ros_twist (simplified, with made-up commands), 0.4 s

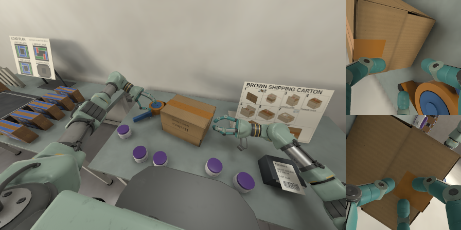R 523 -101 132, 13 96 -24, 3 24 97, 28, tips 0 -22 147, 19 11 147, -19 11 146. L 602 274 134, -2 -83 -55, -64 43 -63, 55, tips 0 36 146, 31 -18 146, -31 -18 146. Base. Head 14 45. Camera 105 20 592, 68 17 -71, 25 -97 0

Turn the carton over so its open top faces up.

right_twist: {linear: {x: 0.000, y: 0.000, z: 0.000}, angular: {x: 0.00, y: 0.00, z: 0.00}}
right_gripper: {position: 0.028}
right_thumb: {thumb_x: 0.000, thumb_y: 0.000, thumb_z: 0.000}
right_index: {index_x: 0.000, index_y: 0.000, index_z: 0.000}
right_middle: {middle_x: 0.000, middle_y: 0.000, middle_z: 0.000}
left_twist: {linear: {x: 0.008, y: -0.057, z: 0.004}, angular: {x: -0.45, y: -0.93, z: -0.29}}
left_gripper: {position: 0.056}
left_thumb: {thumb_x: 0.000, thumb_y: 0.000, thumb_z: 0.000}
left_index: {index_x: 0.000, index_y: 0.000, index_z: 0.000}
left_middle: {middle_x: 0.000, middle_y: 0.000, middle_z: 0.000}
cmd_vel: {linear: {x: 0.000, y: 0.000}, angular: {z: 0.000}}
head: {pan: 0.00, tilt: 0.00}
